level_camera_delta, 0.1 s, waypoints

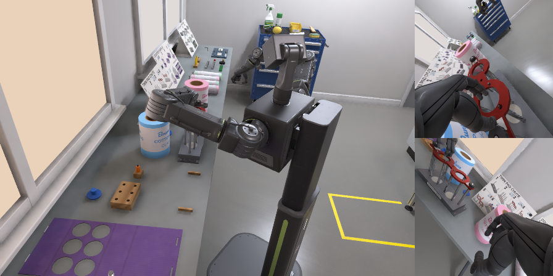R 224 690 1658, 0 100 0, -100 0 -6, 20, tips 14 16 91, 14 61 91, 5 36 62, -9 33 56, -18 33 50. L -37 738 1288, 0 100 0, -3 0 -100, 41, tips 12 -15 104, 20 -68 105, 5 -69 105, -8 -34 55, -18 -33 50. Base. Camera 1735, 3 55 84, 100 -5 0

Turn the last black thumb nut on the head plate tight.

R500499499500499500501t500499500i500500500m500500499r500501499l500499499 L510500490501499500499t504501500i500500500m501500500r500500499l500500499 B500501500
